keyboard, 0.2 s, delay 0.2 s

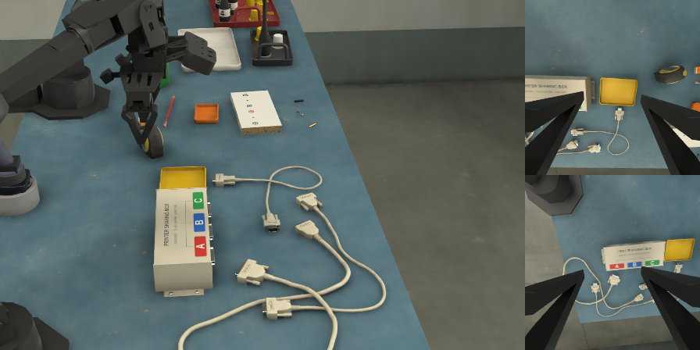R -181 564 1043, -3 100 4, -7 -4 100, 66. L -219 661 1331, -5 100 0, -7 -1 100, 66. Camera 886, 1 53 85, 100 -1 0

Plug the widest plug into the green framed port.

R> d2 f1 q3 L> f2 s1
